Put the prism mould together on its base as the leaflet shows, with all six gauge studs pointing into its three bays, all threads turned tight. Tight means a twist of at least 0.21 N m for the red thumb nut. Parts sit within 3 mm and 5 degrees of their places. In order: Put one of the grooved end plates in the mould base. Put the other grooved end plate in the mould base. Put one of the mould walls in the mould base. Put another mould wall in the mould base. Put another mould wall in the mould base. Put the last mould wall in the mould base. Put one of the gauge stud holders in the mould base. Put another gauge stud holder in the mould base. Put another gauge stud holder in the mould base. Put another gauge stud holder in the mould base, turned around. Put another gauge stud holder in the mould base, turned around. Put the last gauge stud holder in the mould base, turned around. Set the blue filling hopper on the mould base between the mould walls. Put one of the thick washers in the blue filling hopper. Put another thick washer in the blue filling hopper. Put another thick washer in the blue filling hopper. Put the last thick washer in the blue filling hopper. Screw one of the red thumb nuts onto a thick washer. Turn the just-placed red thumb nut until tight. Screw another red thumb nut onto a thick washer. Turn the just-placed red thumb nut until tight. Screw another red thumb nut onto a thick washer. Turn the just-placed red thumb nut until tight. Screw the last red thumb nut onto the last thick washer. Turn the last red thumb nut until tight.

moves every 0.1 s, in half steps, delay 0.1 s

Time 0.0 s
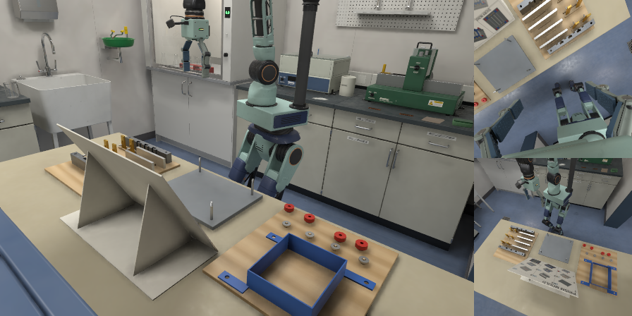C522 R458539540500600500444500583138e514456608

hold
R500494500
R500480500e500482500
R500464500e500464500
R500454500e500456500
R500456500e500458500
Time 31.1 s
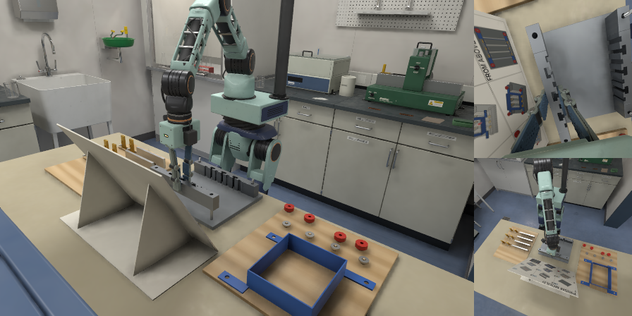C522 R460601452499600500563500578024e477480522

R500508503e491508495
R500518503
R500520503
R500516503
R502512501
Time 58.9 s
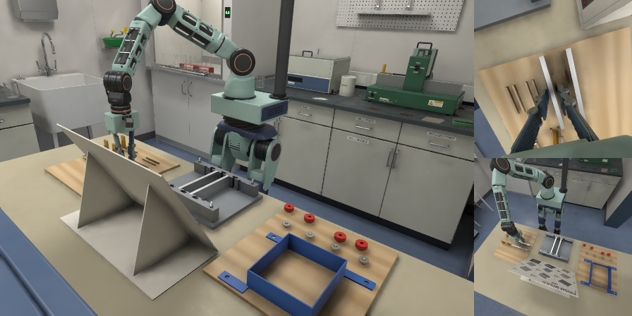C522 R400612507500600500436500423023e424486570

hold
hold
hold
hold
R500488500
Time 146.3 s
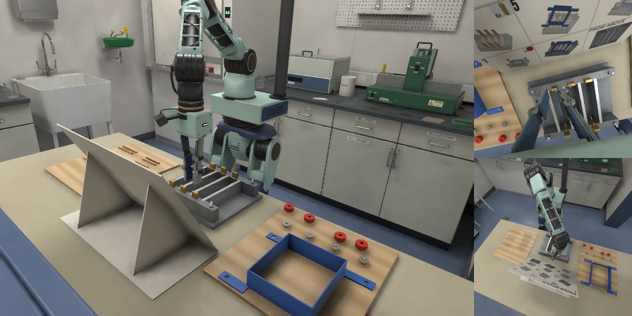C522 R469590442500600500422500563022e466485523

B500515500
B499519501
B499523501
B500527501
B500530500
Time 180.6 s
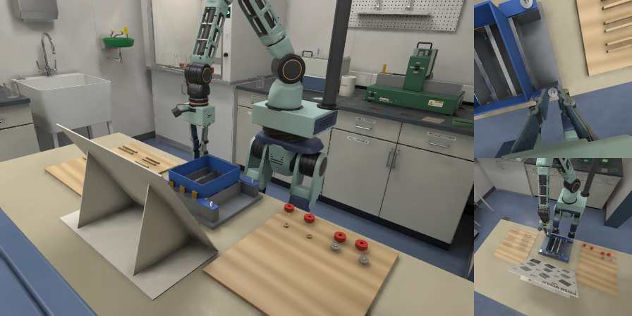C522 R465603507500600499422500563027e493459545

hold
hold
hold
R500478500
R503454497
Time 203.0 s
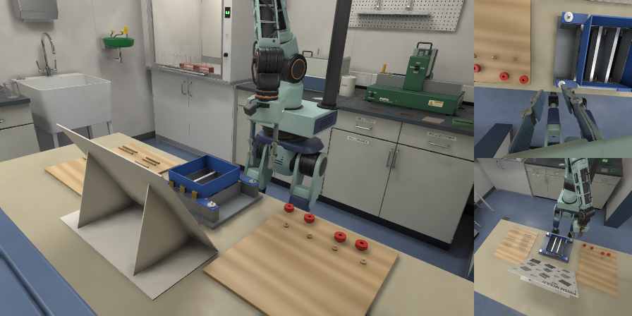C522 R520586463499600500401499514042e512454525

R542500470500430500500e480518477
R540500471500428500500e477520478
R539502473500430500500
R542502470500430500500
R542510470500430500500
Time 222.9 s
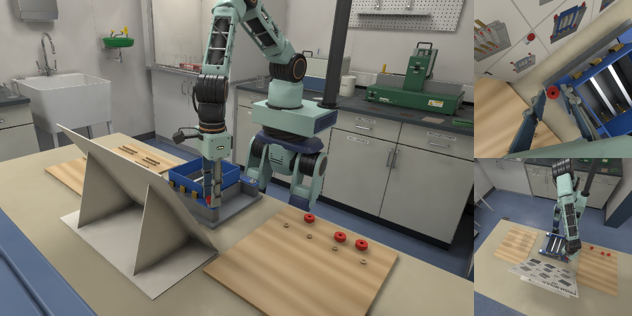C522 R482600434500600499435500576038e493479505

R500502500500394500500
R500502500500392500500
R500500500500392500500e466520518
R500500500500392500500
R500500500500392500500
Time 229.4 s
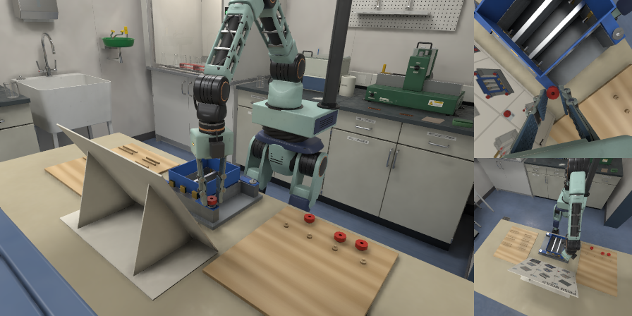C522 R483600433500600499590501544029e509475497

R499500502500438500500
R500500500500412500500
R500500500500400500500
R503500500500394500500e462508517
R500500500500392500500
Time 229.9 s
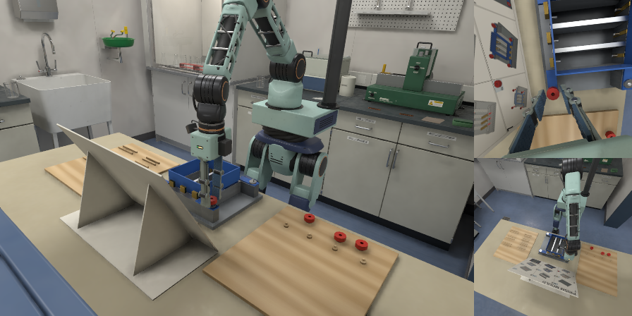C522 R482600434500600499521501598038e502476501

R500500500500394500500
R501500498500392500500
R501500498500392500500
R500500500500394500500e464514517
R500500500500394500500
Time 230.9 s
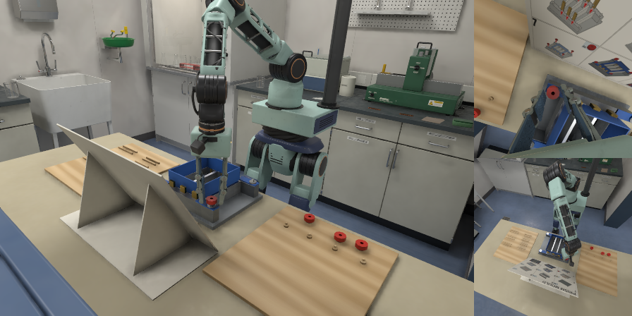C522 R482600434500600499401500484038e485484509

R500500500499392502500e471522515
R500500500499394502500
R500500500500394500500
R501500498500394500500
R500500500502394501500e475528510
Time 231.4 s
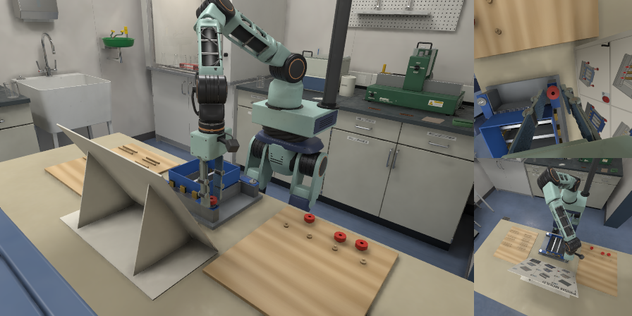C522 R482600434500600499462499407038e478490512

R500502500502392501500
R500500500500394500500
R500500500499394502500
R500500500499394502500e481526510
R500500500500404500500
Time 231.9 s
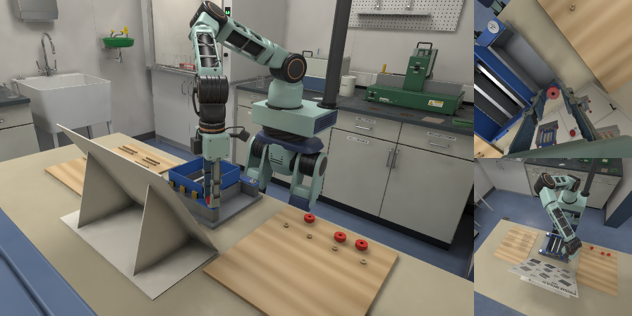C522 R482600434499600499560500420038e472497515

R500502500500422500500
R501500498500452500500
hold
R500500500500498500500
hold
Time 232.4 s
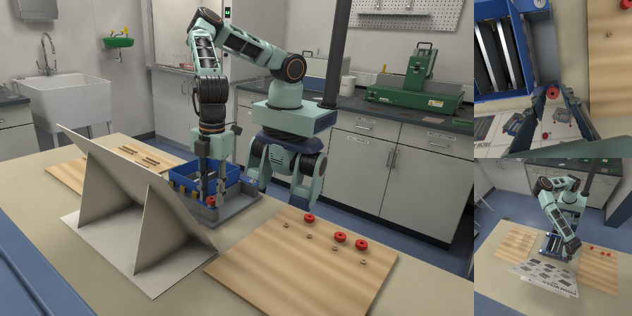C522 R483600434500600499585500448038e471499515

R499500502500504500480
R499500502500516500500
R500500500500534500500
R500500500500562500500e507490495
R500500500500586500500
R500500500500600500500
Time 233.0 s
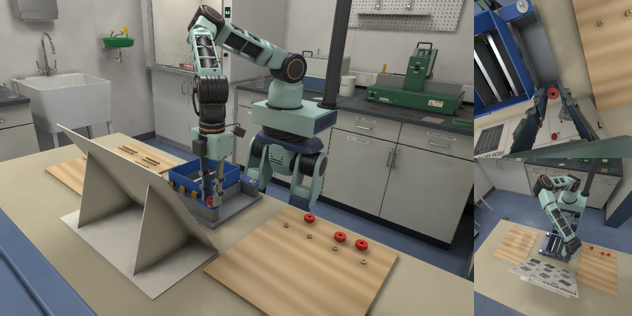C522 R482600434500600499561499421029e472496514

R500500500501604498500e516478493
R500500500500608497500
R500500500500608500500
R500500500500606500500e521476491
R499500502500608500500
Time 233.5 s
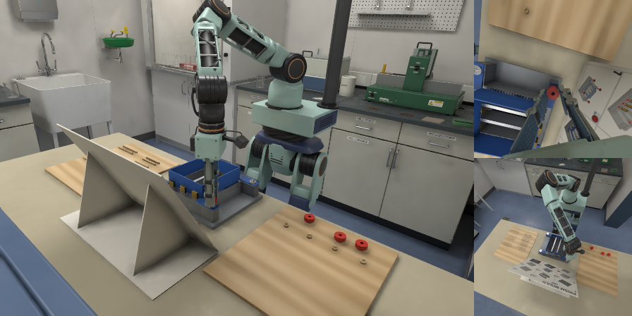C522 R482600434500600499466499406028e478490512

R499500502500606500500
R499500502500606500500e523480488
R499500502500606500500
R499500502500606500500
R499500502501608498500
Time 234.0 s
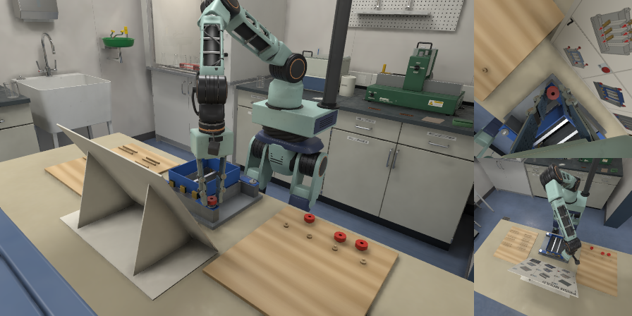C522 R482600434500600498400500490028e485483509

R499500502501606498500
R499500502501608498500e526486485
R499500502501602498500
R499500502500578500500
R499500502500550500500
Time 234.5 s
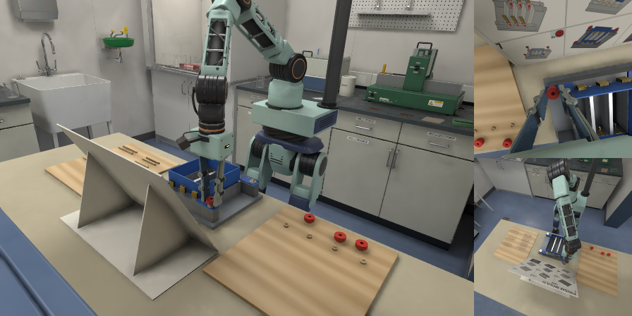C522 R482600434500600499429501570028e493479505

R499500502500538500500
R499500502500534500500
R499500502500534500500
R499500502500534500500
R499500502500534500500e504498498
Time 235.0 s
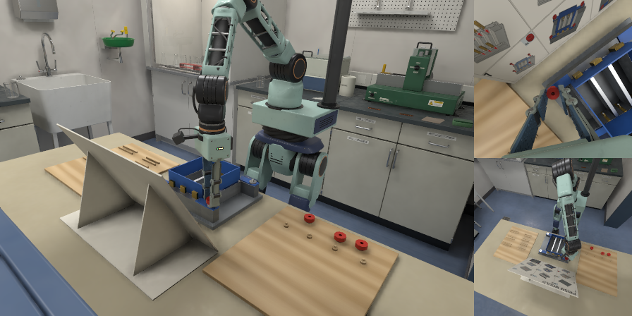C522 R482600434499600499459501591028e496478503

R499500502500534500500
R499500502498536499500
R499500502498536499500
R499500502500536500500
R499500502500540500500
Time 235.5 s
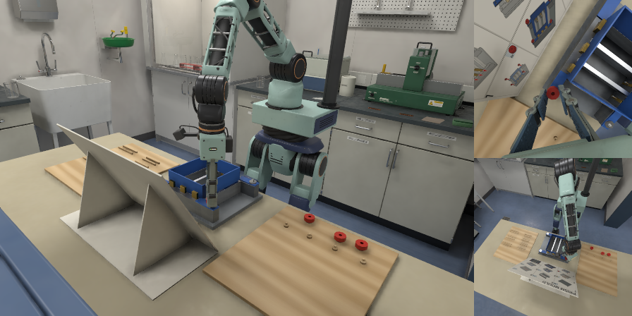C522 R482600434500600499492501600028e498477502

R499500502500564500500
R499500502500592500500
R499500502500602500500e527494487
R499500502500604500500
R499500502500594500500
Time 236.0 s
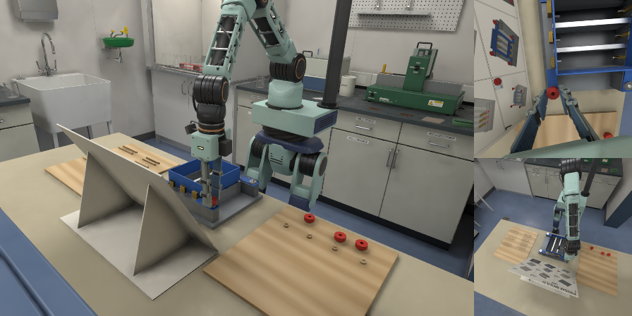C522 R482600434500600499563501577028e505475499

R499500502500578500500
R499500502502548501500
R499500502502516501500
hold
hold
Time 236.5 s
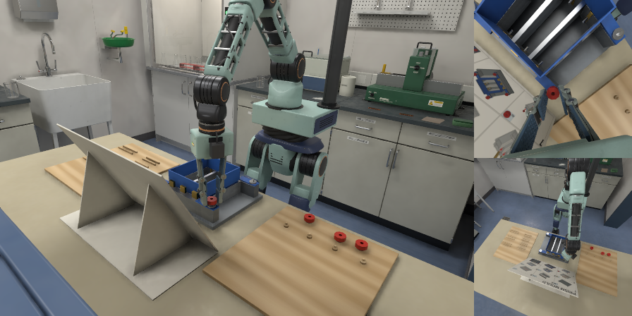C522 R482600434500600499592501539028e509475497

R499500502500484500510
R499500502500464500500
R500500500500436500500e477504512
R501500498502412501500
R501500498500400500500
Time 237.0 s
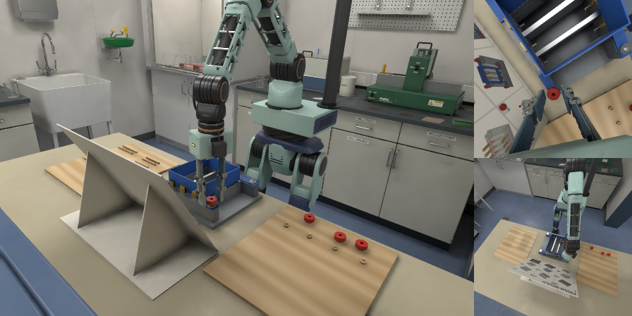C522 R482600434500600499573501568038e505475499

R501500498500392500500
R500502500500394500500e464508517
R500500500500394500500
R500500500500394500500
R502500501500394500500
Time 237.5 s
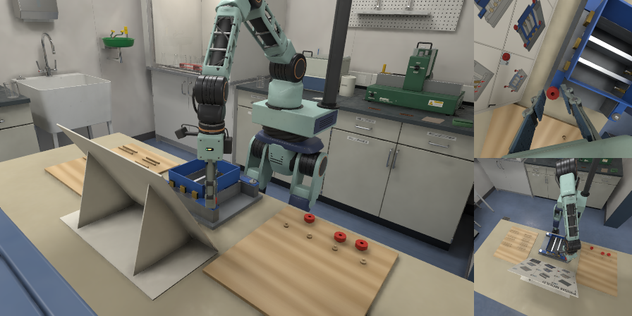C522 R482600434500600499480501598038e496478503

R500500500500394500500e466514518
R500500500500392500500
R500502500500394500500
R501500498500394500500
R500500500500394500500e466522515
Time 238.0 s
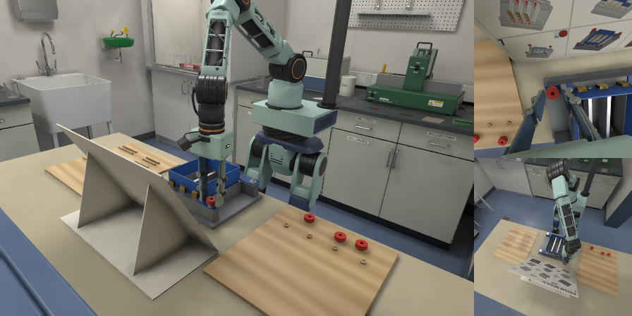C522 R482600434500600499406500535038e488482507

R500500500500392500500
R500500500500394500500
R501500498500392500500
R500502500500392500500e473524513
R499500502499394502500
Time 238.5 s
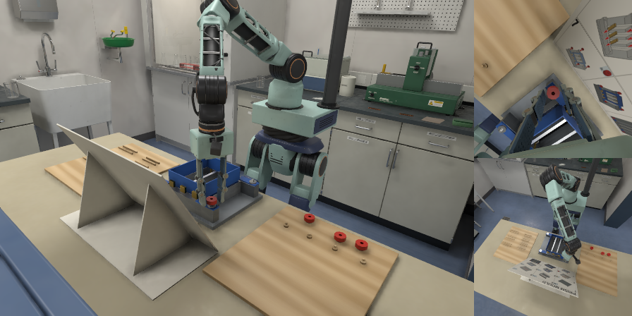C522 R482600434500600499422500437038e480488511

R500500500499394502500e474526512
R501500498500392500500
R500502500500394500500
R500500500500394500500
R500500500500392503500e480526511
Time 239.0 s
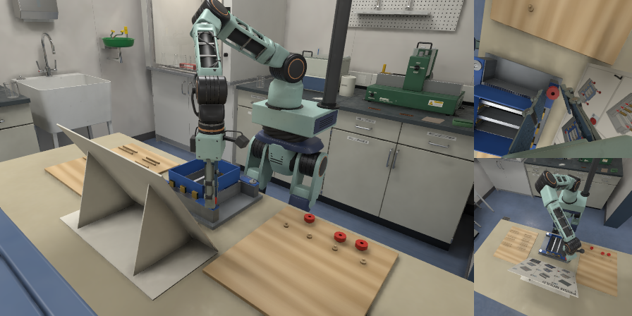C522 R482600434500600499513499401038e474494514

R500500500499396502500
R500500500500406500500
R500500500500422500500
R501502498500454500500
R500500500500484500500
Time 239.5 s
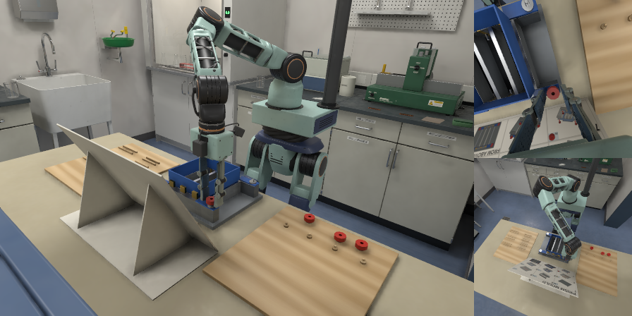C522 R482600434500600499584499445038e470499515

hold
hold
R500500500500516500480
R500500500500534500500e501498498
R500500500500560500500
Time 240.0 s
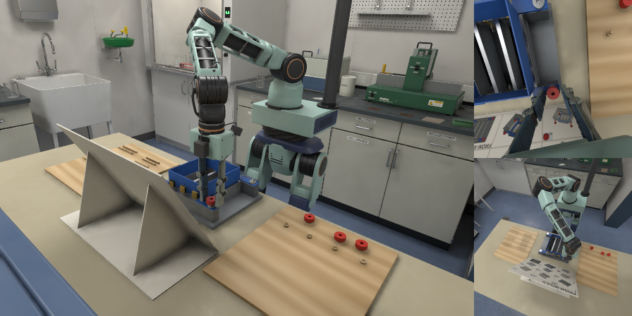C522 R482600434500600499578499437030e471499515

R500502500500584500500
R500502500500598500500
R500502500500602500500e516478493
R500502500500604500500
R500502500501604498500
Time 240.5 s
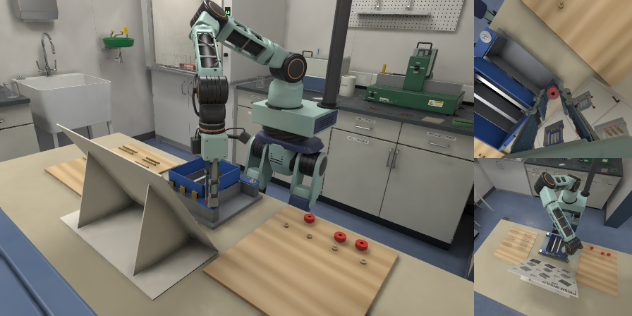C522 R482600434500600499509499400028e475493513

R500502500501604498500e518480492
R500502500500598500500
R500502500500574500500
R500502500500548500500
R499502502500536500500
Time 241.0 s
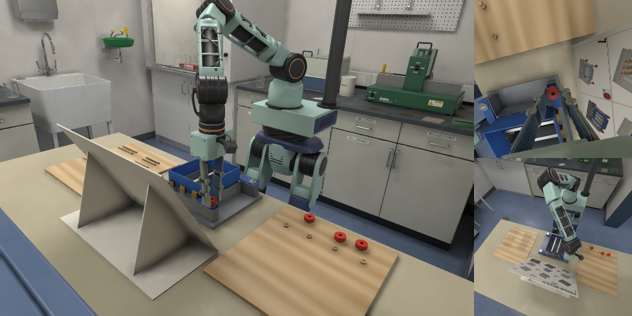C522 R482600434500600499432499427027e480488511

R499502502500534500500
R500502500501534498500
R500502500501540498500
R499502502500564500500e512490495
R500502500500588500500
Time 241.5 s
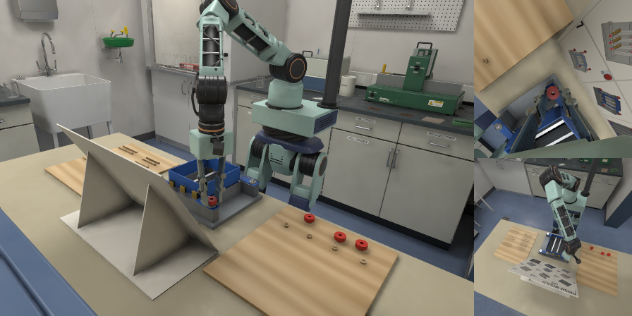C522 R482600434500600499410500457027e483485510

R500502500500602500500
R500502500501604498500
R500502500501604498500e525486487
R500502500500604500500
R499502502500604500500
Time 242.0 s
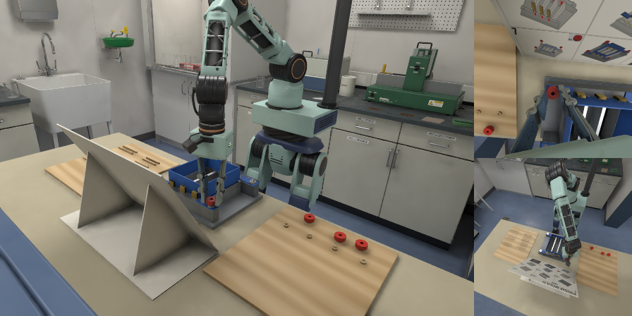C522 R482600434500600499414500550027e491480506

R499502502500602500500
R499502502498592499500
R499502502500582500500e518492492
R499502502500570500500
R499502502500564500500
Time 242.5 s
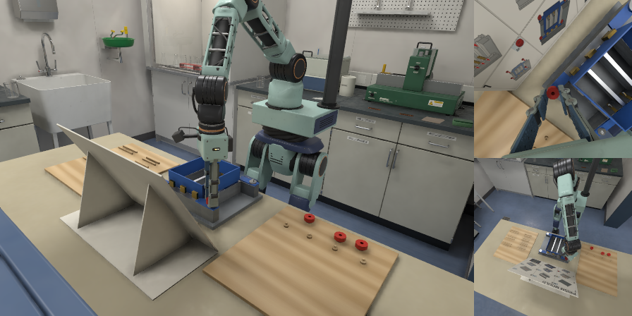C522 R482600434500600499483501599027e497477502

R499502502500556500500
R499500502500548500500
R499500502500536500500
R500500500500492500500
hold
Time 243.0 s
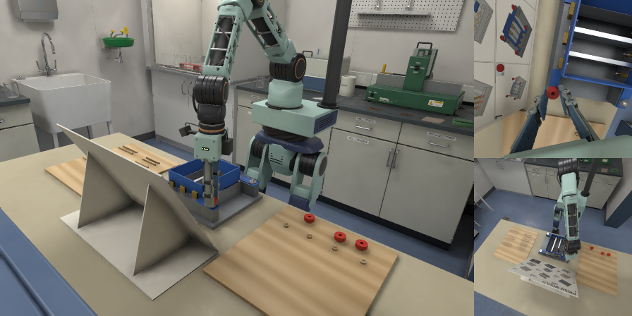C522 R483600434500600499525501597027e500476501

hold
hold
hold
R500500500500522500500
R500500500500540500500
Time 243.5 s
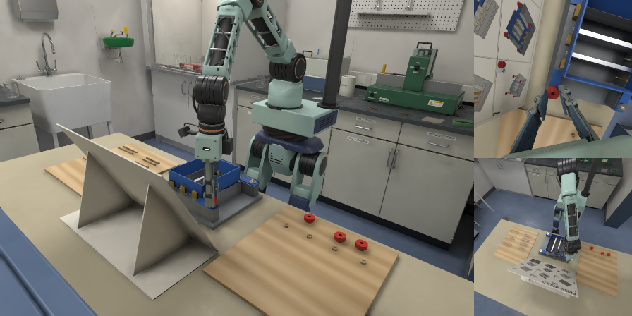C522 R483600434500600499523501597027e501476501

R500500500500528500500
hold
hold
R500500500500524500500
R500500500500542500500
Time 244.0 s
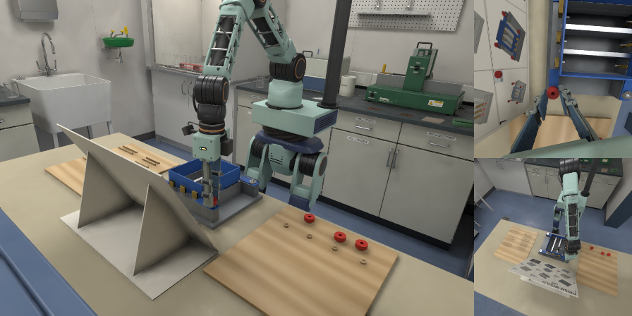C522 R483600434500600499541501591027e502476500

R500500500500530500500
R500500500500512500500
hold
hold
R500500500500502500515
hold
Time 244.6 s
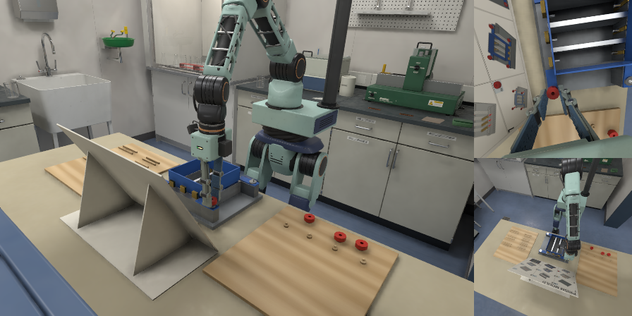C522 R483600434500600499552501585028e504475499

hold
hold
hold
hold
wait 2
R500478500
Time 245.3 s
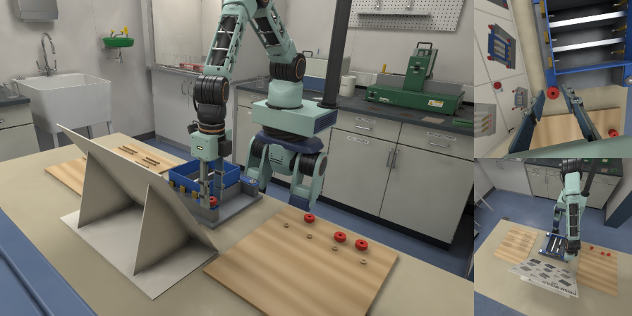C522 R483600434500600499553501585042e504475499

R503454500500496500500
R523436501500480500500
R546434502500460500500e514464530
R566458504500440500500
R575486504502428501500
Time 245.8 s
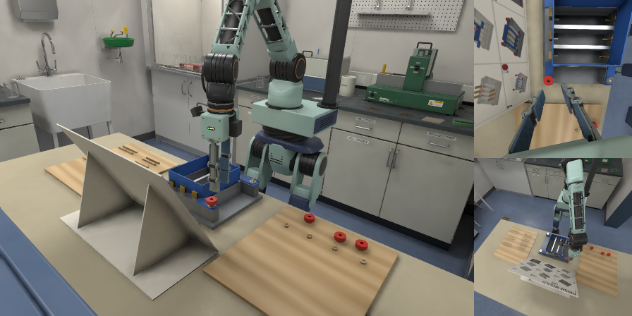C522 R491586434500600498527502596042e507467506

R582500502503424500500
R585502502501424498500
R581500504500426500500
R581498504500426500500
R581500504501426498500e503500497
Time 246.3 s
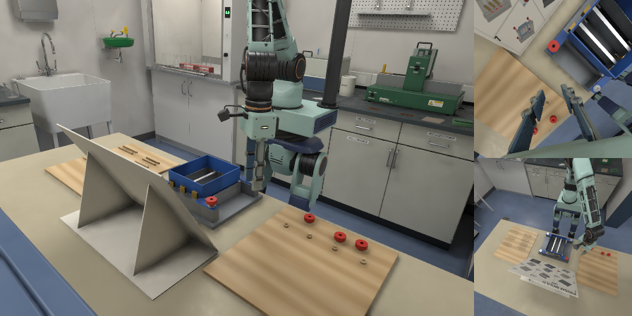C522 R514586435499600499456501590042e512464506

R582502502501424498500e502504494
R583502505500426500500e508504491
R583500505500426500500
R584502504501424498500
R580508502501426498500
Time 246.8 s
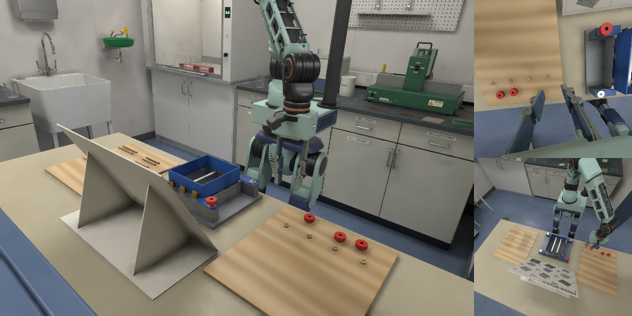C522 R539587436500600499405500531042e514466504

R571530503500434500500
R560550504500446500500
R538564501500466500500
R516566500500486500500e499538465
R504556501
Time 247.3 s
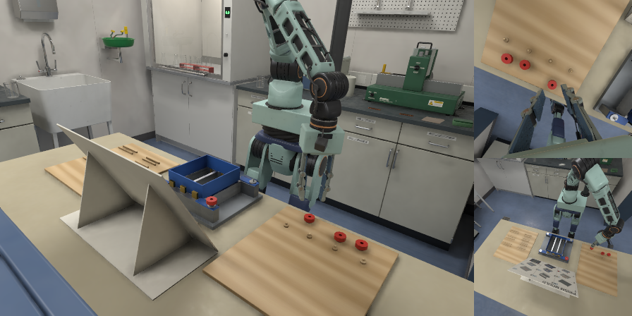C522 R550600436499600500400499496042e516474494

R500542500
R500526500
R500514500
R500506500
hold
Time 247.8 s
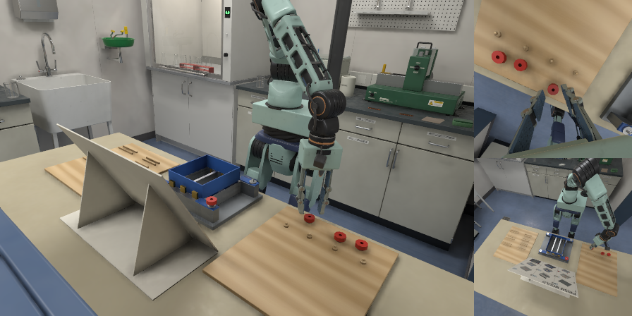C522 R551607436500600500400500496042e517477491

hold
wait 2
R500512500
R502526501
R502528501
R500522500
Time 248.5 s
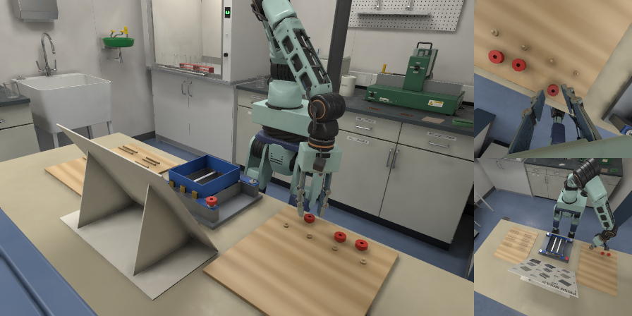C522 R551611436500600500400500496042e517480489

R499514502
R500510500
hold
hold
hold
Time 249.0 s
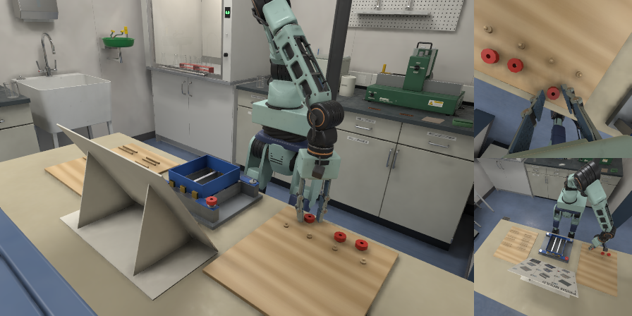C522 R551613436500600500400500496042e517481488

R500500500500498500460
R500500500500498500460
R500500500500500500460
hold
hold
hold
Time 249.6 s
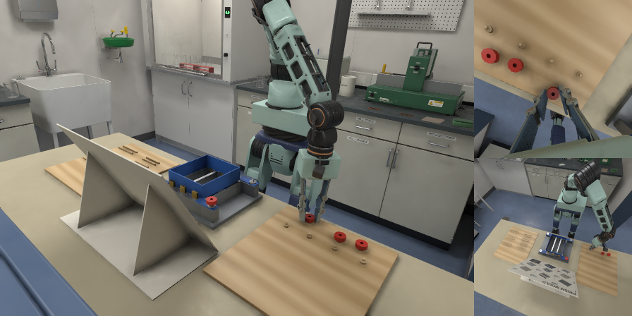C522 R551614436500600500400500496029e517481488

R500488500
R500468500
R499448502
R499436502
R496428502500498500500
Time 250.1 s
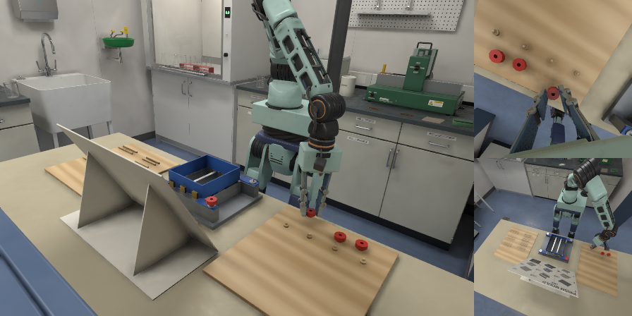C522 R551605437500600499400500496028e517475493

R491424508501494498500e483464541
R473426522501484498500e471462552
R449438544500468500500e462460565
R427458564502454501500
R409480578503442500500
